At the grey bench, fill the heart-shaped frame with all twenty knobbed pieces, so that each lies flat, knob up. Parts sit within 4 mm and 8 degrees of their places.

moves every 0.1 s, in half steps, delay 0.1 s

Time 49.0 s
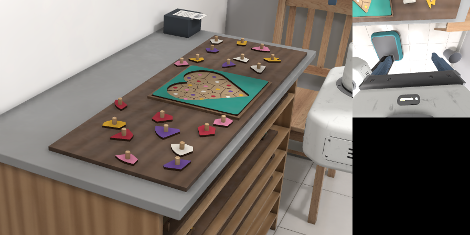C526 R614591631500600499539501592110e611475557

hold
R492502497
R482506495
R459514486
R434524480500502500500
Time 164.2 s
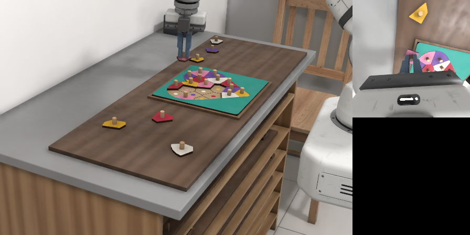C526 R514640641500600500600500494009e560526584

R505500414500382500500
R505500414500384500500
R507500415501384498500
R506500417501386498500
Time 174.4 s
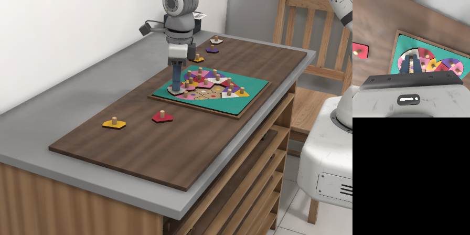C526 R509647599500600500505500600009e555514563

R500506500
R501504498
R501504498
hold
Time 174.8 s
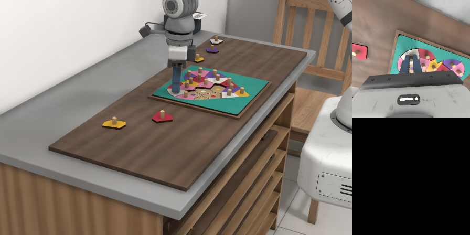C526 R509648599500600500505500600009e554515563

hold
R500502500500500500511
hold
hold
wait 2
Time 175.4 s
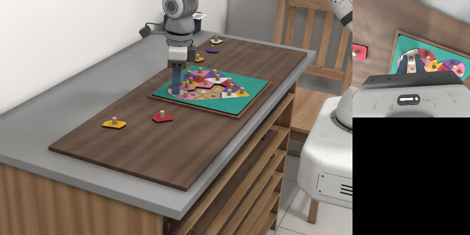C526 R509648598500600500505500600020e554515564

hold
R500492500
R500482500
R503470502
R504462508500496500500
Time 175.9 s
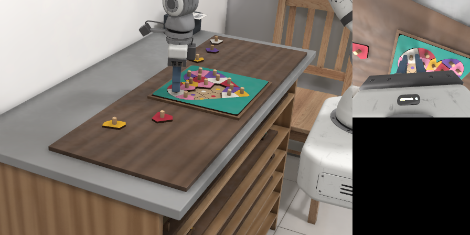C526 R509646598500600500505500600020e555514563

R508466524500488500500
R515480546500478500500
R523492573500466500500
R531498596501456498500
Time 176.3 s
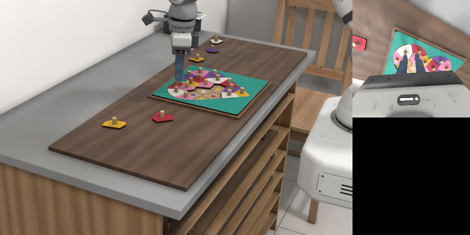C526 R511641605500600500494500600020e558512563

R536498611501448498500
R540500619501444498500
R540500623500444500500
R539500623500444500500
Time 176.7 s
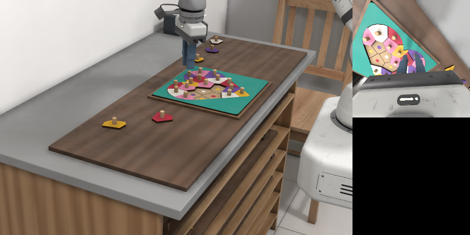C526 R518640627501600500460500591020e562516574

R541500622500442500500
R541498622503442499500
R541498622503442499500
R538498622503442499500
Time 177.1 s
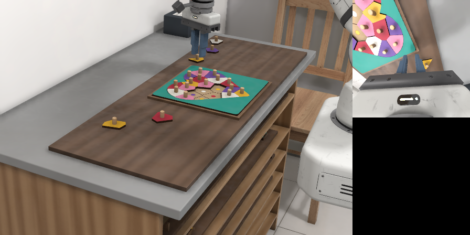C526 R525640648500600499431501572020e566525587

R538500622500442500500
R539500621500442500500
R537502612500448500500
R533504597503454499500
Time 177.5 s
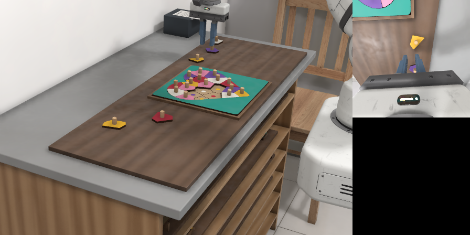C526 R534640676501600499406501535020e570538599

R524508575503464499500
R515510549502476501500
R508508527502488501500
hold
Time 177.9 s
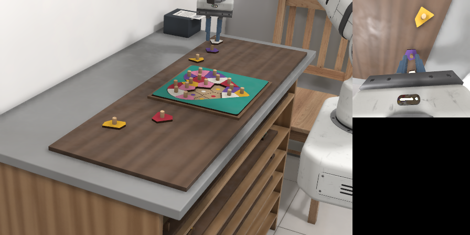C526 R538642689500600499401500514020e572552608

hold
R500498500500500500500
hold
hold
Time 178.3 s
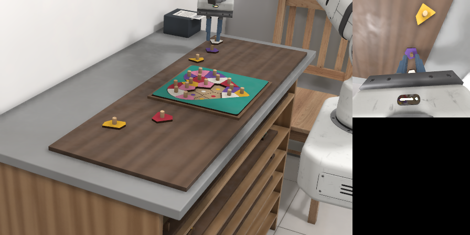C526 R539642690500600500401500513020e573553608

R499512502
R499526504
R499536504
R499534502500500500489
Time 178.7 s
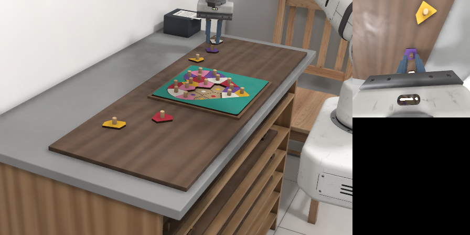C526 R538645690500600500401500513020e572555609

R500522500
R500510500
hold
hold
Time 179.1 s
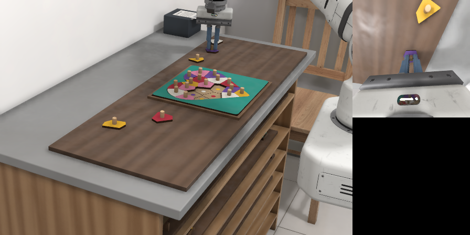C526 R538649691500600500401500513010e572558610

R500500500500500500497
hold
hold
R500490500
R500476500
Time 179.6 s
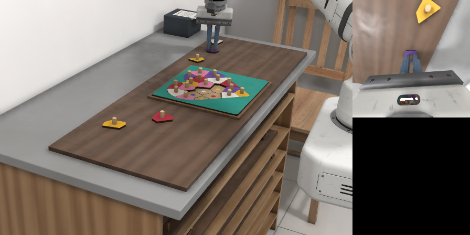C526 R538649691500600500401500513009e572558610

R499458494500502500500
R499450487500508500500
R494458469500524500500
R490476447500542500500
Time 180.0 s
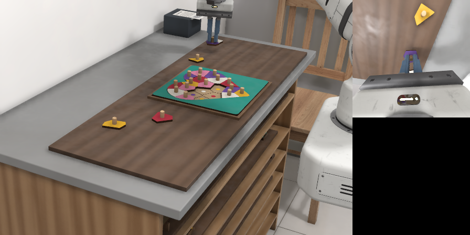C526 R538642689500600500401500517009e572553608

R482490416500566500500
R479496392500584500500
R478498376500596500500
R477500371499602502500
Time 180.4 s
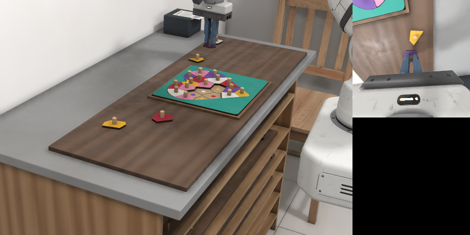C526 R535640672500600500420500560009e571538600

R476500368499604502500
R476500365499606502500
R474500367497606501500
R474500367497606501500
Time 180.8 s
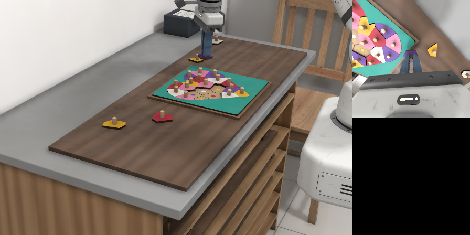C526 R530639649500600501470499595009e569522586

R476500368497606501500
R476500368497606501500
R477500371497602501500
R477502378499596502500
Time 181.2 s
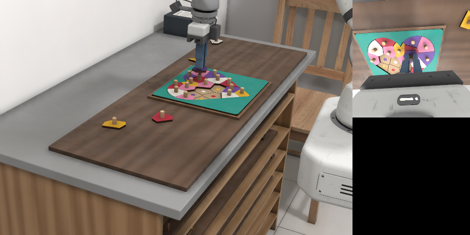C526 R525639619500600500549500587009e566513573

R480504397500582500500
R485510422498564499500
R490520454497540501500
R494526477499522502500
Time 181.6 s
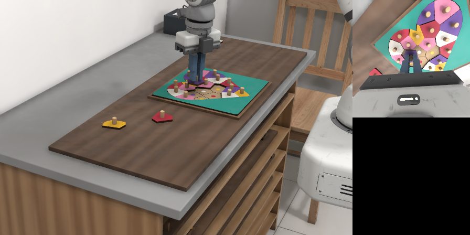C526 R521641600501600500586499551009e564508562

R498524492
R499518497
R500510500
R502504501
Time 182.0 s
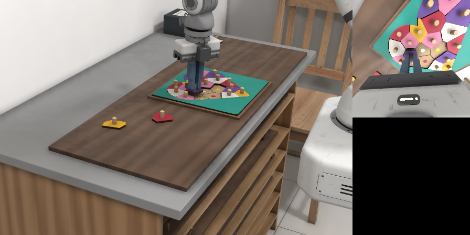C526 R521645598500600500589500546009e561510562

hold
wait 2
R498500499
R498502499
R498506499
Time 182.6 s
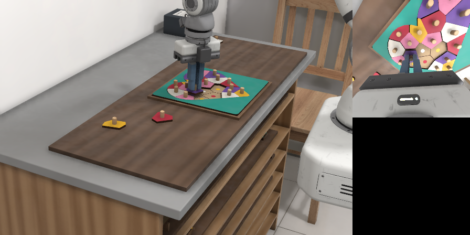C526 R521646598500600500589500546009e561510563

R500508500
R500506500
R497504501
R496502499
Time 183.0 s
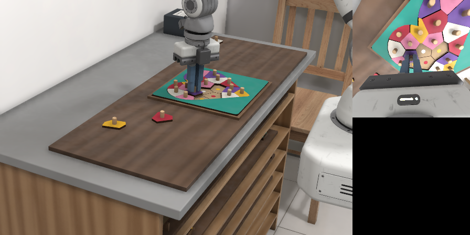C526 R520647598500600500589500546009e560511563

hold
R498502499
R500504500
hold
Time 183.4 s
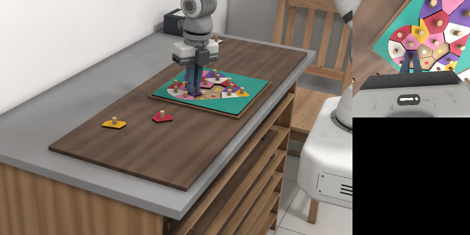C526 R520647598500600500589500546009e560511563

hold
hold
R501500498500500500512
hold
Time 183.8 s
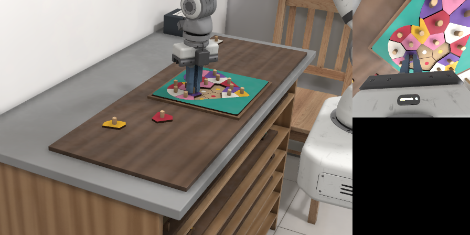C526 R520648598500600500589500546009e560511564

hold
hold
R500494500
R500484500
